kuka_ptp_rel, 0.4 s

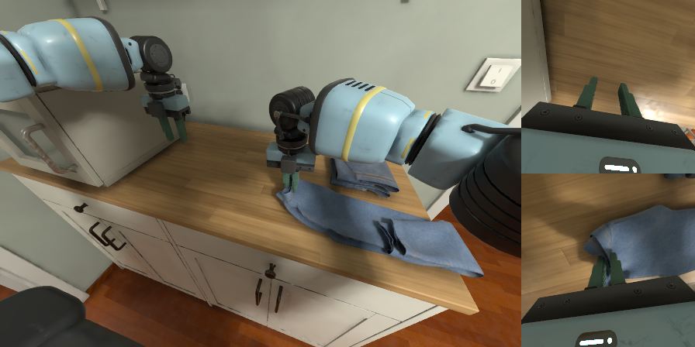R joints 135 -6 -100 56 -75 93 -118, 573 45 922, 0 -9 -100, -2 -100 9, 10. L joints -23 138 50 66 119 -89 14, 607 405 999, -1 1 -100, -1 -100 -1, 39. Torso joints 333. Base. Camera 220 24 1245, 75 22 -63, 29 -96 0

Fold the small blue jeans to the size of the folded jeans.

R: PTP_REL {A1 1.92, A2 2.04, A3 1.66, A4 1.59, A5 0.95, A6 1.03, A7 -0.09}
R: GRIP(8.4)
